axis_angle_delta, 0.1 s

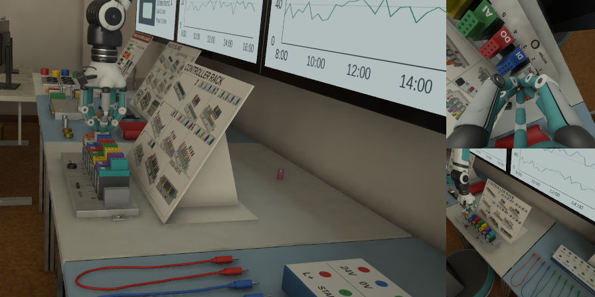R 262 72 889, 0 0 -100, -3 100 0, 14, tips 0 -15 146, 14 -5 146, 8 12 146, -9 12 147, -14 -5 146. Base. Camera 124 -1185 1160, 32 92 -24, 95 -31 9

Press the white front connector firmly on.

position: 0.0 0.1 0.3; rotation: 0.98 0.17 0.14 0.3; gripper: 1.4; thumb: 0.0 0.1 0.0; index: 0.1 -0.1 0.1; middle: 0.0 0.0 0.0; ring: 0.0 0.0 0.0; little: 0.0 -0.1 0.1
base: 0.0 0.0 0.0
